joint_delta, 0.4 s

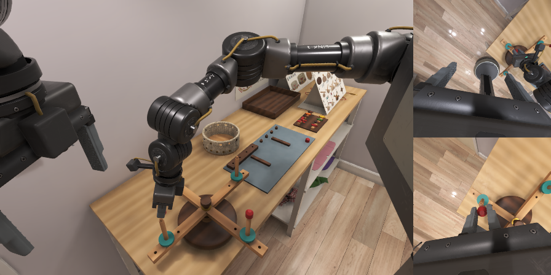R joints 93 -5 -110 67 -64 -2 -35, 617 26 1047, 24 8 -97, 32 -95 0, 21. L joints 134 14 -131 74 -78 48 139, 587 236 1352, 0 0 -100, 0 -100 0, 110. Torso joints 893. Camera 367 357 1552, 25 -78 -58, -96 -28 -5

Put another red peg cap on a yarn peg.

R482483488460515502483479 L500500501501500500501500
